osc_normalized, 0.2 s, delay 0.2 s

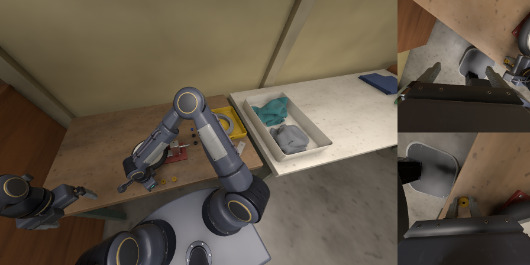R 304 119 816, 0 0 -100, 91 41 -1, 25. L 252 338 991, 0 0 -100, 36 -93 0, 110. Base. Camera 40 -26 1508, 55 -23 -80, -38 -92 0

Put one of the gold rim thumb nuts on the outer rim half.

[0.069, -0.033, 0.272, -0.004, 0.007, 0.219, 1.00, 0.000, 0.000, 0.000, 0.000, 0.000, 0.000, -1.00, 0.000, 0.000, 0.000]
